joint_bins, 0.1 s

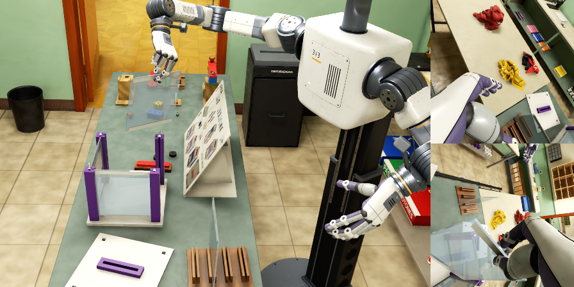R joints 60 75 -42 103 115 -73 -80, 517 -333 451, 48 5 -88, -10 100 0, 0, tips 15 40 123, 23 51 126, 7 52 124, -10 43 55, -22 41 51. L joints -16 48 46 128 78 -80 79, 428 381 422, 36 -79 -49, -72 -57 39, 96, tips 15 12 123, 21 -106 124, 4 -106 125, -13 -107 122, -28 -104 102. Torso joints 859. Base. Camera 1145 944 1134, -47 -70 -54, -85 53 5

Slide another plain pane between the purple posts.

128 128 127 123 118 135 144 0 128 128 128 128 128 128 128 128 128 128 128 128 128 128 128 128 128 128 128 128 128 128 255 128 128 128 128 128 128 128 128 128 128 128 128 128 128 128 128 128 128 128
